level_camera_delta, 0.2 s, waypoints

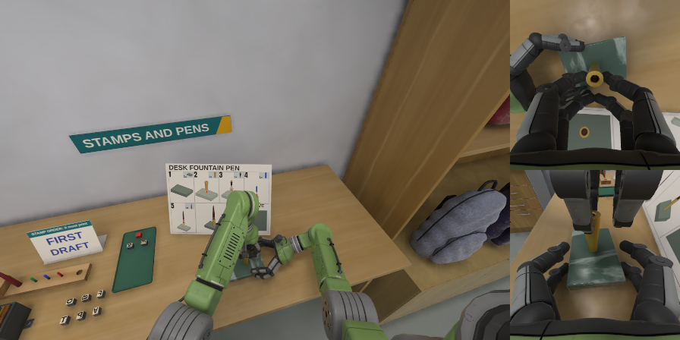R -4 765 375, -91 37 -16, -18 0 98, 73, tips 18 -45 147, 18 44 147, -18 46 146, -18 -48 146. L -36 713 383, 0 100 0, -100 0 -5, 18, tips 19 16 147, 18 -18 147, -18 -6 143, -18 6 143. Base. Camera 796, 0 66 76, 100 0 0

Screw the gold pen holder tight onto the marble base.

R500504498500500500501t500500500i500500500m500459491r500543491 L509500499500560500485t500486494i500520492m500507497r500493497 B500500500
